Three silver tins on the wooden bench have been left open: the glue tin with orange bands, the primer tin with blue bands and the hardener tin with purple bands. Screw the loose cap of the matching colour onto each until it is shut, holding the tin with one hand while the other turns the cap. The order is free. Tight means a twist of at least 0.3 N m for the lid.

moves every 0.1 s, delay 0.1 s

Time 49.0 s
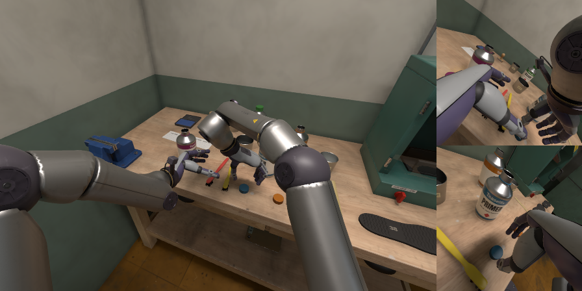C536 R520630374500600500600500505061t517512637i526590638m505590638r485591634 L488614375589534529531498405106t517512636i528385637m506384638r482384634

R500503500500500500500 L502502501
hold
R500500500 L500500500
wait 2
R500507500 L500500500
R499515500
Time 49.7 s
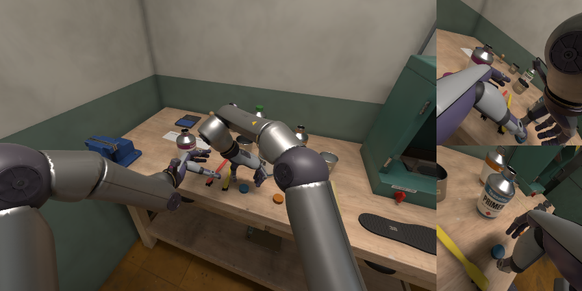C536 R520632374500600500600500505061t517512637i526590638m506590638r485591634 L488615376589534530532500405106t517512636i528385637m506384638r482384634

R499520501
R499520501
R500516500
R500510500
R500505500
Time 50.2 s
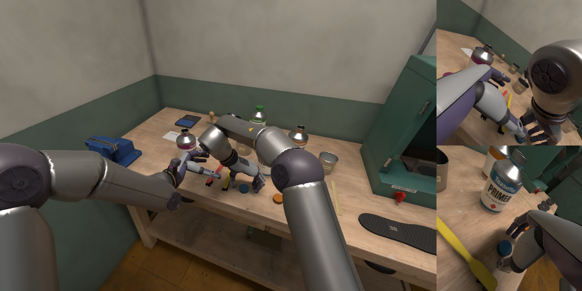C536 R520641374500600500600500505061t517512637i526590638m505590638r485591634 L488615376589534530532499405106t517512636i528385637m505384638r482384634

R500502500
hold
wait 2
Rt500505500i500495500m500495500r500495500
hold
Rt500505500i500495500r500495500
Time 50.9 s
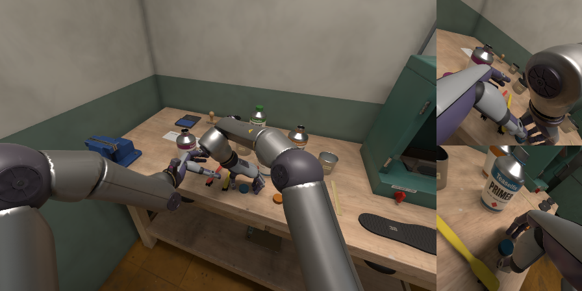C536 R520642374500600500600500505060t517513637i526589638m505590638r485591634 L488615376589534530532499405106t517512636i528385637m505384638r482384634

Rt500504500i500495500m500495500r500495500
Rt500504500i500495500m500495500r500495500
Rt500504500i500495500r500495500
Rt500504500i500495500m500496500r500494500
Rt500504500i500495500m500496500r501494500
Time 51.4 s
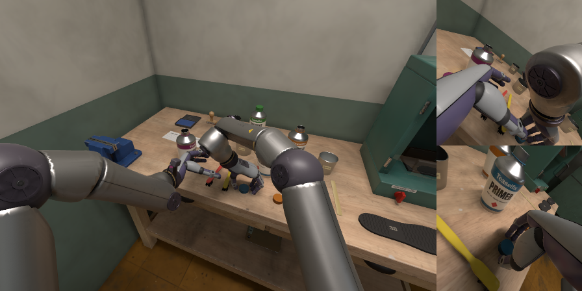C536 R520642374500600500600500505044t517521637i525580638m505581638r485582634 L488615376589534530532499405106t517512636i528385637m505384638r482384634

Rt500504500i500495500m500496500r501494500
Rt500505500i500495500m500496500r501494500
Rt500505500i500495500m500496500r501494500
Rt500505500i500495500m500496500r501494500
Rt499500500i500501500m500496500r501494500
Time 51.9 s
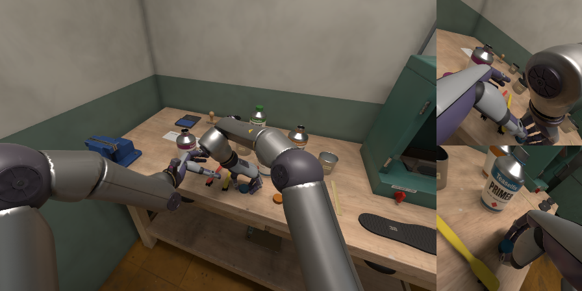C536 R520642374500600500600500505033t517525637i525574638m506576638r486573634 L488615376589534530532499405106t517512636i528385637m506384638r482384634

Rt500508499i500496499m500499500r500498500
Rt501515497i499492498m500498499
Rt501518495i499490497m500497498
R500494500t501513497i499492498
R500481500t501514496i499490497m500494498r500499500
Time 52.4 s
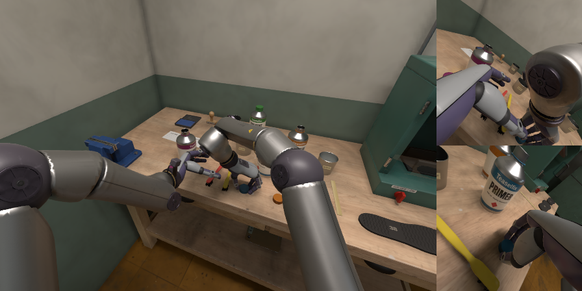C536 R520642374500600500600500505031t517528637i524574638m505576638r487569634 L488615376589534530532499405106t517512636i528385637m505384638r482384634

R500469500i499489498
R501461501501498499500t502515497
R501464501503494498500
R501479499506489497500t502517496i499489497m500494498
R502490499507485496500t502518495m500493498
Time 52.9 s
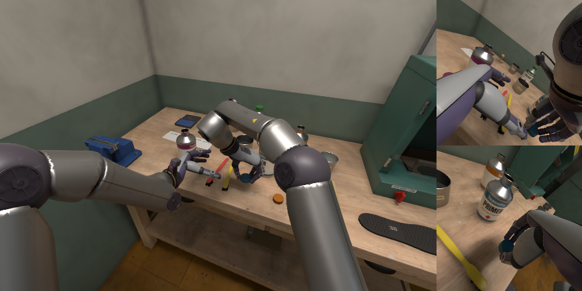C536 R520626375501600502600499509030t516527637i524573639m505575638r487568634 L488615376589534530532499405106t517512636i528385637m506384638r482384634

R501493499508483496500t502519495i499488496
R502493499508483496500t502520495i499487496
R502492498508483497500t502519495
R503493499508483498500
R503492499508483499500
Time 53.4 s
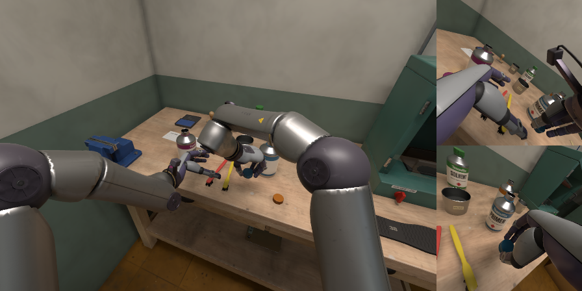C536 R521621375505598520590487541030t517528637i524573638m506575638r487568634 L488615376589534530532499405106t517512636i528385637m506384638r482384634

R504492499508483500500
R505492499508483500500
R505492500507483501500
R506492500507483502500
R507492501508483502500 L505500503501501500500
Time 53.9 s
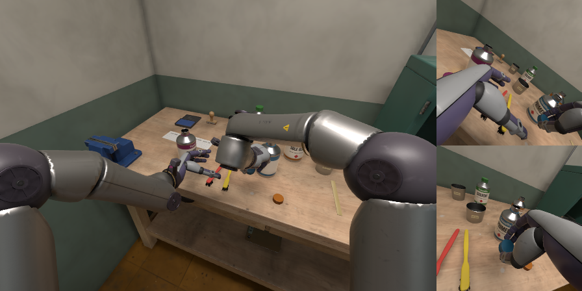C536 R523616375496594534573479566030t517528637i524573638m505575638r487568634 L488614376589534530532499405106t517512636i528385637m505384638r482384634

R507492501508483502500 L514500508
R508491501507483503500 L525500514500502500500
R508491501507483503500 L533501519500503500500
R509491502507482503500 L540501522500503500500
R509492502506483503500 L541500523500503500500
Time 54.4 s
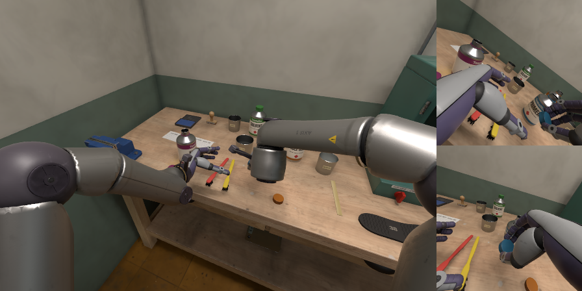C536 R526612376481588543552472581030t517528637i524573638m505575638r487568634 L498615381590534527529500404106t517512636i528385637m506384638r482384634

R510491502506483503500 L540500523500503500500
R510490502506482503500 L538500522501503500500
R510490503505482502500 L530500517501503500500
R510491503505482501500 L521500512
R509490504505482500500 L512500507
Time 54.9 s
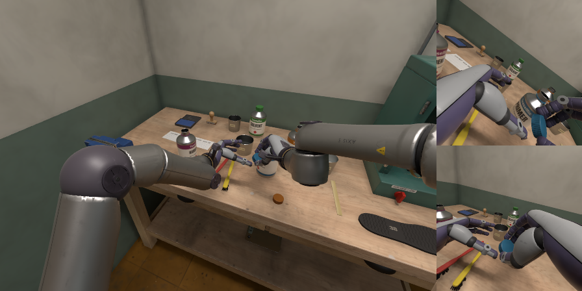C536 R531607377462583542523465591030t517528637i524573638m505575638r487568634 L519615393592534521522501403106t517512636i528385637m506384638r482384634

R509490504504482500500 L506500503500500500500
R509489504503482499500
R508489504502482497500
R507491504502482496500
R508491504502482495500
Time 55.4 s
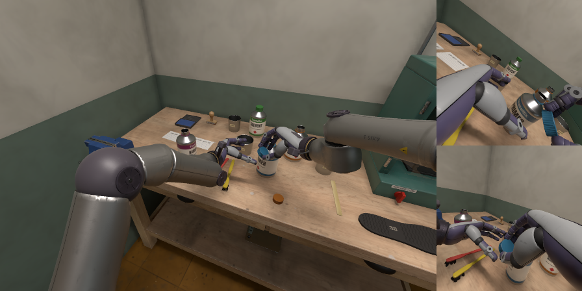C536 R535601379451582531487458590030t517528637i524573638m505575638r487568634 L522615395592534521522500402106t517512636i528385637m505384638r482384634

R507490504502482494500
R506490503501483493500
R507491503501483492500
R506491504501483491500
R505491504500484491500
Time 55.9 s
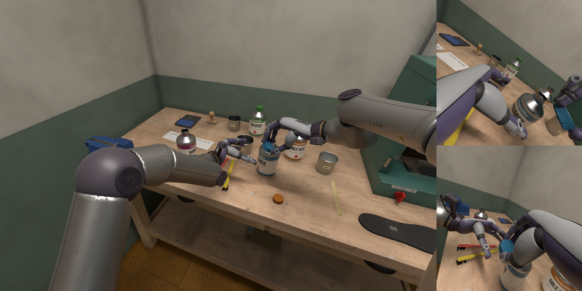C536 R540596380455588517452460578030t517528637i524573638m505575638r487568634 L522615395592534521522500402106t517512636i528385637m506384638r482384634

R505491503500485490500
R505491503500486489500
R505491504499486488500
R505492504499487487500
R504491503499487486500
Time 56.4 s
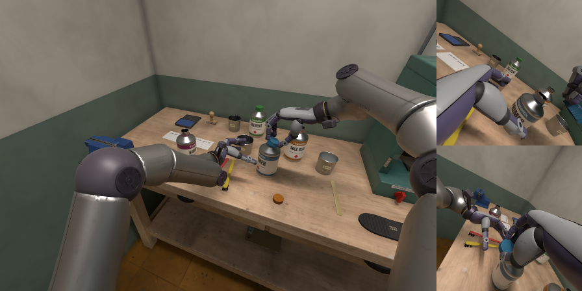C536 R543592381471596506425474561030t517528637i524573638m505575638r487568634 L522615395592534521522500402106t517512636i528385637m505384638r482384634

R504490503498488485500
R504491504498491486500
R503493503499493488500
R503495501499495491500
R502497501499498494500
